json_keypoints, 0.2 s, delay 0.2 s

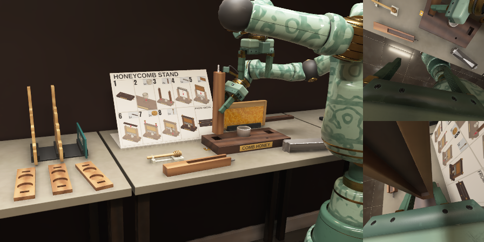R 540 78 159, 34 60 -72, 87 -49 0, 41. L 361 154 321, 1 0 -100, -36 -93 0, 110. Base. Camera -179 1292 509, 57 -77 -28, -80 -60 2
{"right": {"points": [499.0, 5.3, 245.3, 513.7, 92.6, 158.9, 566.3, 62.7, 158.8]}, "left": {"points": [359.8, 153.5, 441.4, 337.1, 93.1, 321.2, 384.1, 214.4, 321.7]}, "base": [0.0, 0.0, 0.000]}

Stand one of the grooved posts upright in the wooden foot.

{"right": {"points": [496.1, 4.6, 234.8, 518.7, 89.4, 149.7, 559.0, 66.1, 149.8]}, "left": {"points": [359.7, 153.6, 441.4, 337.0, 93.2, 321.2, 384.0, 214.4, 321.7]}}
